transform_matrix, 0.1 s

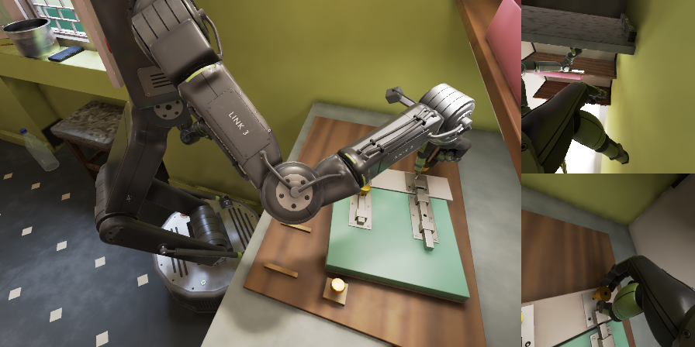R 518 -423 889, -1 1 -100, 98 21 -1, 22, tips 15 26 125, 24 63 126, 6 63 125, -10 40 64, -21 39 58. L 228 188 797, 62 28 73, -45 89 3, 96, tips 15 12 123, 21 -106 124, 4 -106 125, -13 -107 122, -28 -104 102. Base. Camera -2 -711 1344, 24 65 -72, 92 -38 -3
right matrix: -0.211 0.977 -0.009 0.518 0.978 0.211 0.006 -0.423 0.008 -0.008 -1.000 0.889; gripper: 0.022; thumb: 0.015 0.026 0.125; index: 0.024 0.063 0.126; middle: 0.006 0.063 0.125; ring: -0.010 0.040 0.064; little: -0.021 0.039 0.058
left matrix: 0.642 -0.449 0.622 0.228 0.348 0.893 0.284 0.188 -0.683 0.034 0.730 0.797; gripper: 0.096; thumb: 0.015 0.012 0.123; index: 0.021 -0.106 0.124; middle: 0.004 -0.106 0.125; ring: -0.013 -0.107 0.122; little: -0.028 -0.104 0.102
base: 0.000 0.000 0.000

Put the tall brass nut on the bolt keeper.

right matrix: -0.208 0.978 -0.008 0.517 0.978 0.208 0.008 -0.423 0.009 -0.007 -1.000 0.889; gripper: 0.018; thumb: 0.015 0.028 0.124; index: 0.023 0.060 0.125; middle: 0.006 0.062 0.125; ring: -0.010 0.040 0.065
left matrix: 0.643 -0.448 0.621 0.228 0.348 0.893 0.284 0.188 -0.682 0.033 0.730 0.798
